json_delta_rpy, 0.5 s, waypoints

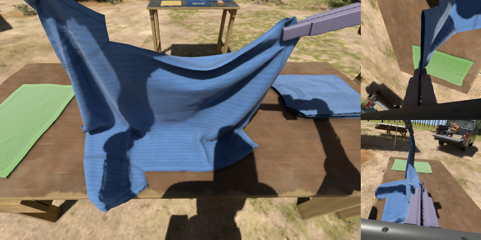R 488 -220 1152, 19 92 -35, 98 -20 1, 3. L 489 264 1220, 41 48 -78, -87 -7 -49, 3. Base. Head 0 49. Camera 148 0 1266, 66 0 -75, 0 -100 0

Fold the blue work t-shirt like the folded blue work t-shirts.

{"right": {"position": {"x": -1.6, "y": -0.2, "z": 2.3}, "rotation": {"roll": 0.2, "pitch": 0.0, "yaw": 0.3}, "grip": 0.00}, "left": {"position": {"x": -0.2, "y": 0.5, "z": 0.0}, "rotation": {"roll": 1.2, "pitch": 0.2, "yaw": -0.2}, "grip": 0.00}}
